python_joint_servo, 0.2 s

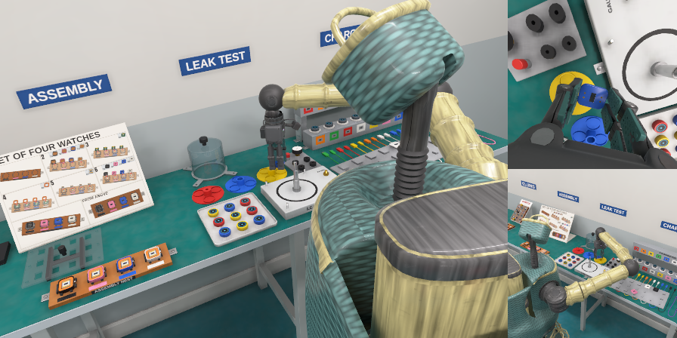R joints 102 19 90 96 102 93 8, 702 99 859, -1 0 -100, -93 36 1, 45. Torso joints 415. Base. Camera -403 283 1459, 87 -8 -49, -15 -98 -11
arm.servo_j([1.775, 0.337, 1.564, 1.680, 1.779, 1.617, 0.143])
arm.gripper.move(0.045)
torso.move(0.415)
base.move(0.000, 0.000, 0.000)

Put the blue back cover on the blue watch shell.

arm.servo_j([1.776, 0.329, 1.564, 1.677, 1.779, 1.612, 0.151])
arm.gripper.move(0.042)
